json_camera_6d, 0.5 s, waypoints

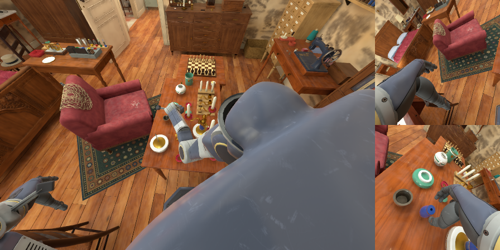R -82 -73 963, 0 54 84, 21 -82 53, 52, tips 15 13 124, 24 81 126, 6 80 125, -10 40 66, -21 39 60. L -444 232 428, 0 54 84, 71 60 -38, 96, tips 15 12 123, 21 -106 124, 4 -106 125, -13 -107 122, -28 -104 102. Base. Head -45 57. Camera 872, 0 -54 -84
{"right": {"position": [-0.082, -0.073, 0.963], "rotation": [-0.978, -0.175, 0.112, 0.207, -0.823, 0.529], "gripper": 0.052, "thumb": [0.015, 0.013, 0.124], "index": [0.024, 0.081, 0.126], "middle": [0.006, 0.080, 0.125], "ring": [-0.010, 0.040, 0.066], "little": [-0.021, 0.039, 0.060]}, "left": {"position": [-0.444, 0.232, 0.428], "rotation": [0.708, -0.595, 0.380, 0.706, 0.596, -0.382], "gripper": 0.096, "thumb": [0.015, 0.012, 0.123], "index": [0.021, -0.106, 0.124], "middle": [0.004, -0.106, 0.125], "ring": [-0.013, -0.107, 0.122], "little": [-0.028, -0.104, 0.102]}, "base": [0.000, 0.000, 0.000], "head": [-0.785, 1.001]}

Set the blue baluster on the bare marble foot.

{"right": {"position": [-0.082, -0.052, 0.990], "rotation": [-0.977, -0.182, 0.111, 0.213, -0.826, 0.522], "gripper": 0.052, "thumb": [0.015, 0.014, 0.124], "index": [0.024, 0.080, 0.126], "middle": [0.006, 0.080, 0.125], "ring": [-0.010, 0.040, 0.066], "little": [-0.021, 0.039, 0.060]}, "left": {"position": [-0.444, 0.232, 0.428], "rotation": [0.708, -0.595, 0.380, 0.706, 0.597, -0.381], "gripper": 0.096, "thumb": [0.015, 0.012, 0.123], "index": [0.021, -0.106, 0.124], "middle": [0.004, -0.106, 0.125], "ring": [-0.013, -0.107, 0.122], "little": [-0.028, -0.104, 0.102]}, "base": [0.000, 0.000, 0.000], "head": [-0.784, 1.001]}
